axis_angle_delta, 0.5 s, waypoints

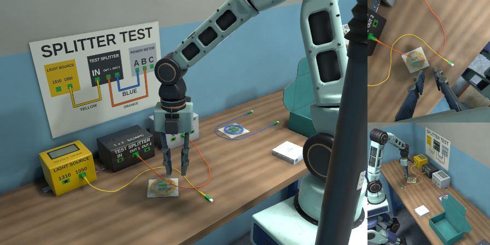R 350 222 101, 1 1 -100, -57 -82 -1, 28. Base. Camera -343 555 617, 79 -41 -45, -48 -88 -4

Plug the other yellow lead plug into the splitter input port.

position: -4.3 -6.1 -3.0; rotation: -0.02 0.00 1.00 39.9
base: 0.0 0.0 0.0
